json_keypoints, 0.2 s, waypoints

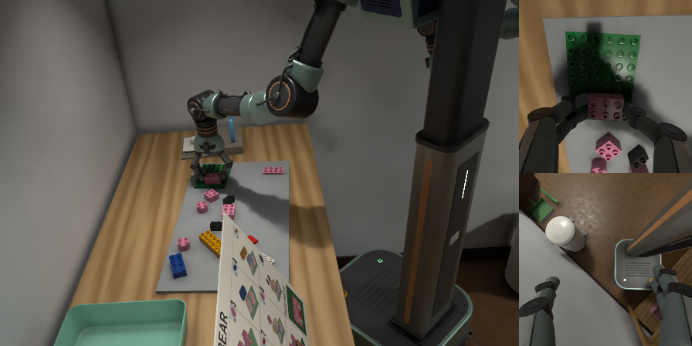R 42 -259 162, -34 -5 -94, -7 100 -3, 126, tips 0 -75 146, 12 74 147, -12 74 147. L 406 417 36, 1 1 -100, -76 -65 -1, 41, tips 0 29 144, 12 -29 146, -12 -29 146. Base. Camera -647 1112 839, 65 -54 -54, -67 -74 -7
{"right": {"points": [82.0, -252.8, 275.2, 46.8, -331.9, 164.6, 36.5, -186.2, 160.2], "thumb": [0.0, -74.9, 145.6], "index": [11.5, 73.7, 146.7], "middle": [-11.5, 73.7, 146.7]}, "left": {"points": [405.0, 416.6, 156.1, 383.0, 397.3, 35.8, 429.2, 437.3, 36.5], "thumb": [0.0, 29.4, 144.3], "index": [11.5, -28.9, 145.9], "middle": [-11.5, -28.9, 145.8]}, "base": [0.0, 0.0, 0.000]}

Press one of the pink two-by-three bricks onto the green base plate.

{"right": {"points": [84.6, -250.7, 276.1, 49.1, -330.0, 165.7, 38.8, -184.3, 161.1], "middle": [-11.5, 73.6, 146.8]}, "left": {"points": [403.9, 416.5, 148.1, 386.6, 401.5, 28.0, 421.7, 431.9, 28.1], "thumb": [0.0, 2.2, 135.6], "index": [11.5, -8.2, 140.5], "middle": [-11.5, -7.3, 139.7]}, "base": [0.1, 0.0, 0.000]}
